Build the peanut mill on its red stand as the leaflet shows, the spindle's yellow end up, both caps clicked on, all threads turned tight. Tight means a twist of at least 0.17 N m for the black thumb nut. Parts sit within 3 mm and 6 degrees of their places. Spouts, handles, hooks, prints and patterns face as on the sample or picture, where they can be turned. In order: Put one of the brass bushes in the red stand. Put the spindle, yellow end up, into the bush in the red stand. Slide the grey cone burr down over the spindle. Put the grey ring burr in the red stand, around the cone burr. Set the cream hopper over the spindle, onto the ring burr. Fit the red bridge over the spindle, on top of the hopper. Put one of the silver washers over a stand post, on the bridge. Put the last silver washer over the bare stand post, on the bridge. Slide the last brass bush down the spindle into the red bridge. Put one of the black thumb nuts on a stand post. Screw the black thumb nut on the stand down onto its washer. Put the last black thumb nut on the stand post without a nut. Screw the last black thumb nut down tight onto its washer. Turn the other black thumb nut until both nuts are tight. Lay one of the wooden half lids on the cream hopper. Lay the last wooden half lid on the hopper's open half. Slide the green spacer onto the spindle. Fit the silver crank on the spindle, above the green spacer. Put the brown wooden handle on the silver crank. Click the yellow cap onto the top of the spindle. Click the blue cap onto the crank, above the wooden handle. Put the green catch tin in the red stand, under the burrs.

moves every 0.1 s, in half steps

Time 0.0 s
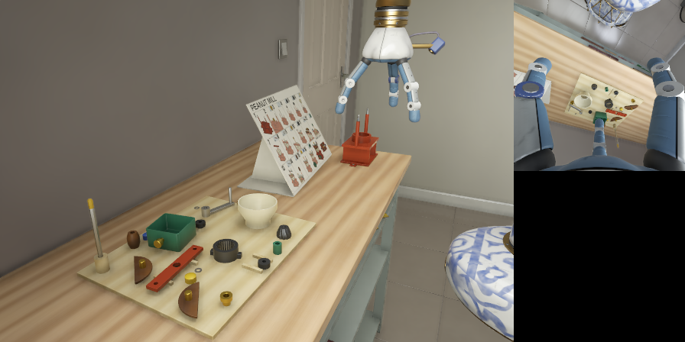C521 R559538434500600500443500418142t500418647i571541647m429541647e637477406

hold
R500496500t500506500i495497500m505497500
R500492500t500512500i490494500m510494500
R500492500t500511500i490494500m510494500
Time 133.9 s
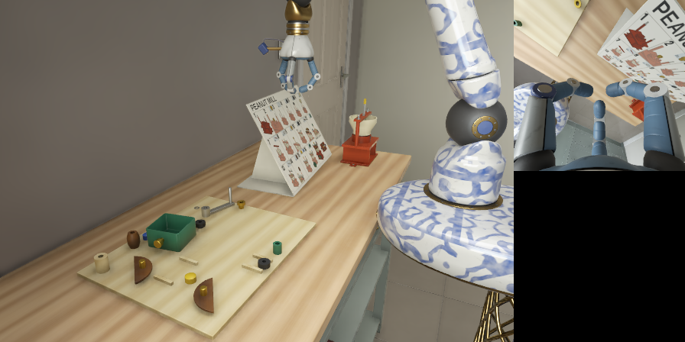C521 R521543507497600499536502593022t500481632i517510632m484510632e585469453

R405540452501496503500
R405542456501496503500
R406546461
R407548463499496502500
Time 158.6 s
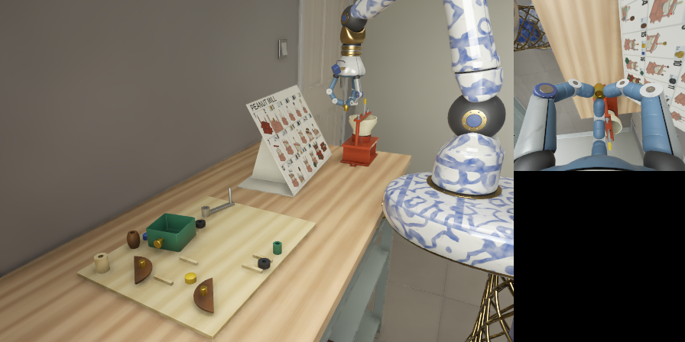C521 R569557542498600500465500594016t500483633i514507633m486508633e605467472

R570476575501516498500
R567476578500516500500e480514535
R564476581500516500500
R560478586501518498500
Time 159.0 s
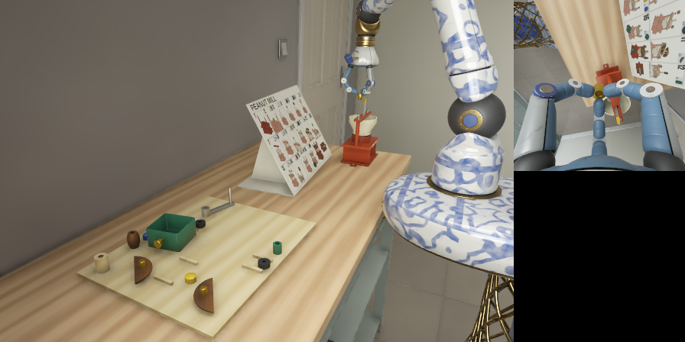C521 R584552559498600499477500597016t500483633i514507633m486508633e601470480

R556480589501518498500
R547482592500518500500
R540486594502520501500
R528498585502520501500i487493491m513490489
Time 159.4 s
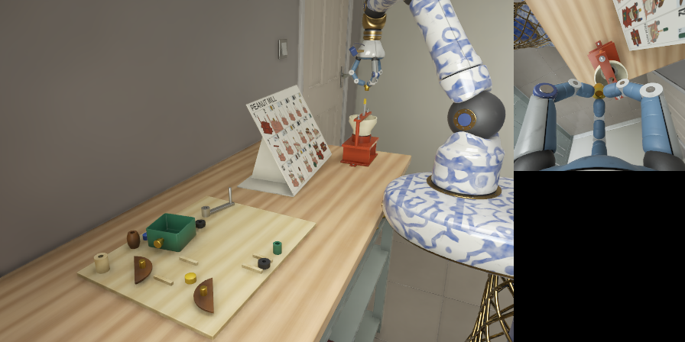C521 R594549580498600499491501600016t500483633i514507633m486508633e597478496

R518508571500516500500
R510522548503512499500
R505532527502508501500
R501528509
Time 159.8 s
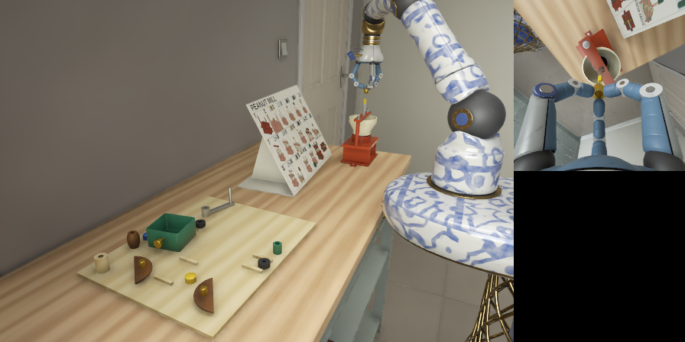C521 R596554589497600499499501600016t500483633i513507633m486508633e597486507

R499522502
R500510500
R500502500
hold
hold
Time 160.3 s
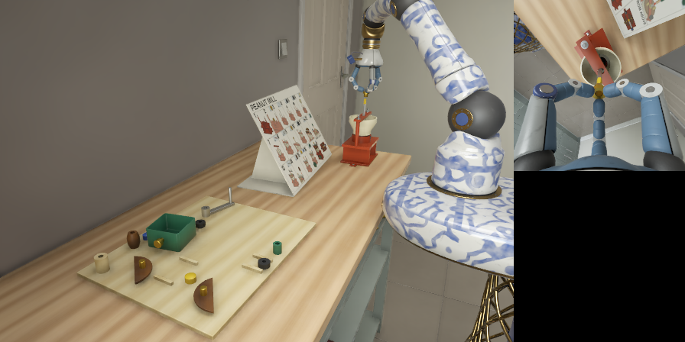C521 R596556589497600499499500600016t500483633i513507633m486508633e596486508

hold
R497502497501500496500
R495506496502500494500
R496506499
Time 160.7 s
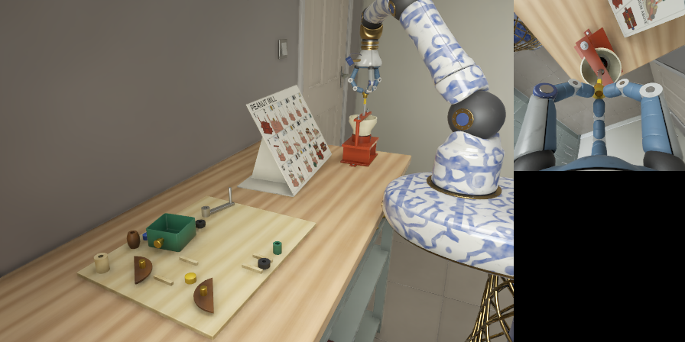C521 R596557589500600501499499600016t500483633i513507633m486508633e595486507

R502506501
R504506501
R504508501
R501514503
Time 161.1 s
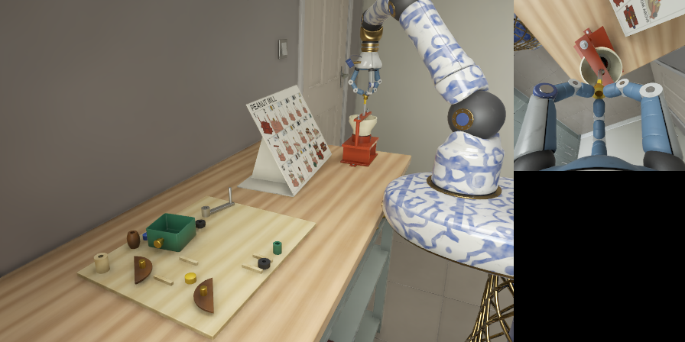C521 R596559589500600500499500600016t500483633i513507633m486508633e595486507

R499520502
R497534501
R497544503
R499544504
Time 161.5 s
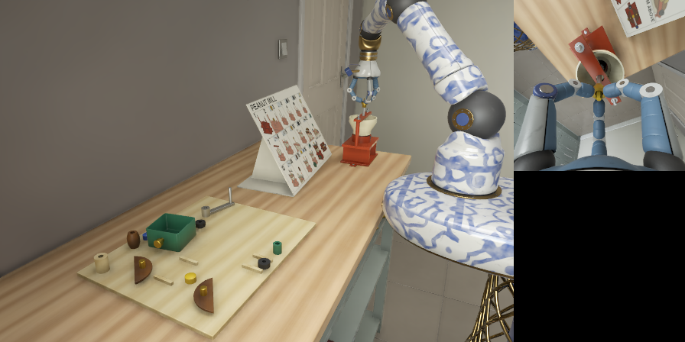C521 R596567590500600500499500600016t500483633i513507633m486508633e594488509

R500538504
R499524502
R497512501
R497506501
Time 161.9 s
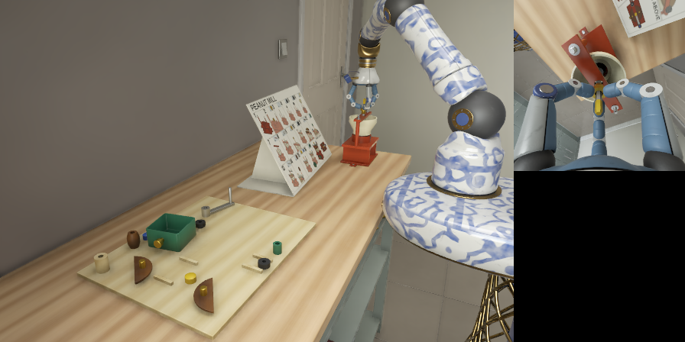C521 R596572590500600500499500600016t500483633i513507633m486508633e594490510

hold
hold
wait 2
R499502497502500501500t500515489i482490485m518486483
R497504497t500519486i477487479m523484477
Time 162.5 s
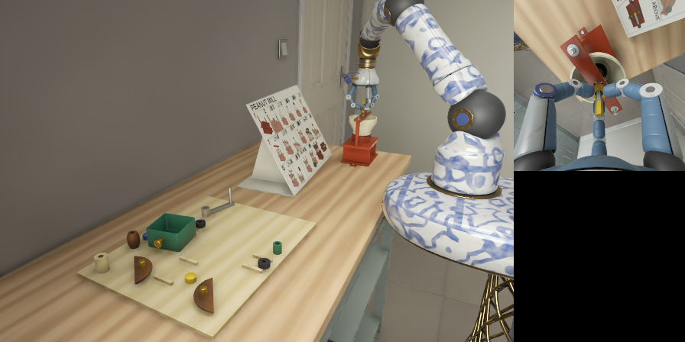C521 R595572590499600501499499600016t500483633i513507633m486508633e593490510

R499504497t500519485i477487478m523484476
R504506501
R506506502
R504506501
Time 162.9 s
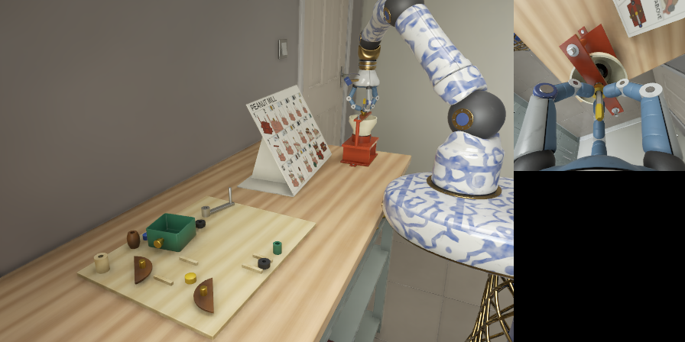C521 R596574590499600501499499600016t500483633i513507633m486508633e593490510

R502510501
R500514500
R498516499
R500520500
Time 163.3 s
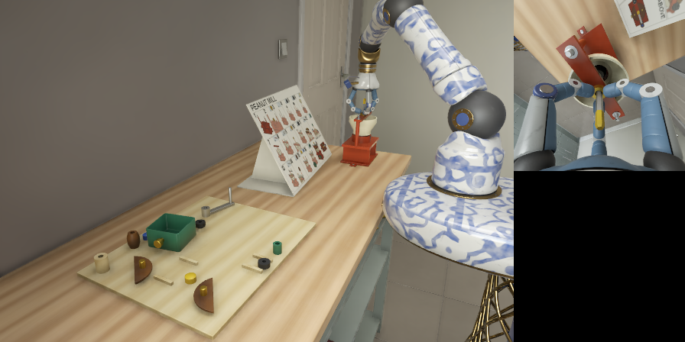C521 R596576590499600501499499600016t500483632i513507633m485508633e593490511

R500520500
R500526500
R500534500t500519486i476486477m525486477
R500540500
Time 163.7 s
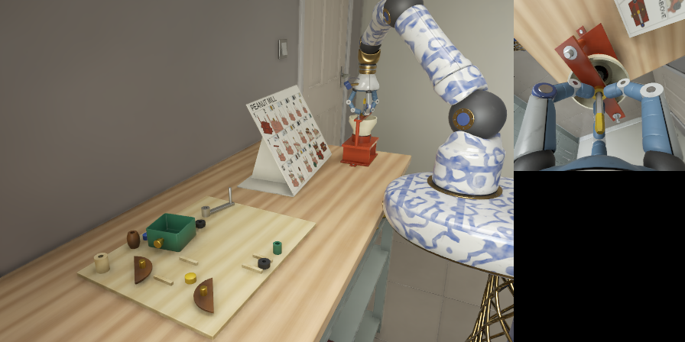C521 R596577590499600502499498600017t500484631i514508631m485508631e593490511

R500542500
R499544502t500518489i476486480m525486480
hold
hold
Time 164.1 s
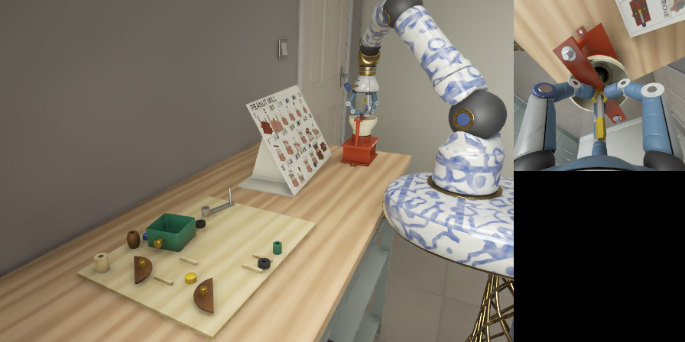C521 R596578590500600502499498600017t500484630i514508631m485509631e593491511

hold
R500518500498498499500
R500506500t500514492i481489486m520488486
R502504501t500505497i493496496m508495496
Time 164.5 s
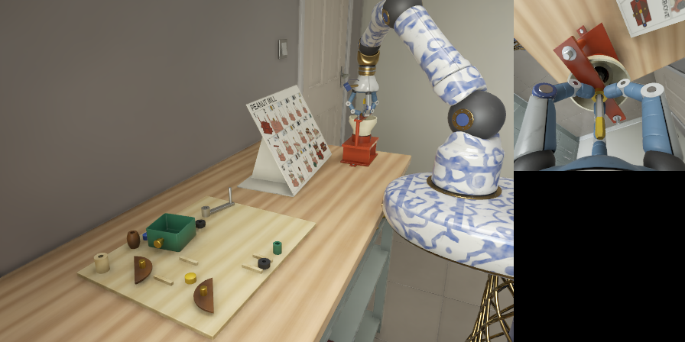C521 R596578590500600502499498600017t500484631i514508631m485509631e593491511

Rt500499499i500500499m500500499
Rt500498499i501501499
R501504498t500498500i502501500m498501500
Rt500498500i502501500m498501500
Rt500497501i503502501m497502501
